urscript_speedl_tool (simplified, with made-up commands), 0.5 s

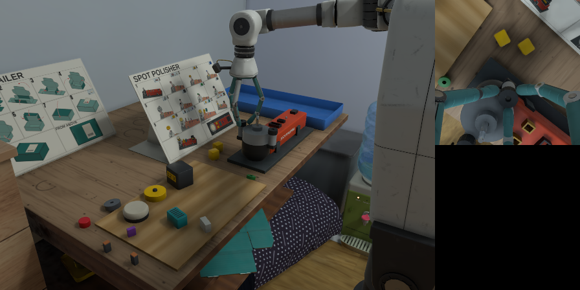R 79 424 1051, 0 100 0, 43 0 90, 31, tips 0 -21 199, 18 11 200, -19 12 199. Base. Camera 1297, 0 44 90, 100 0 0

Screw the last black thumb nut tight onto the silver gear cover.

speedl(in_tool([0.001, 0.001, 0.002, -0.01, 0.00, -1.95]), a=5)
rq_move(208)
set_thumb([0.000, -0.004, 0.001])
set_index([0.001, 0.000, 0.000])
set_middle([0.001, -0.003, 0.000])
set_base([0.000, 0.000, 0.000])
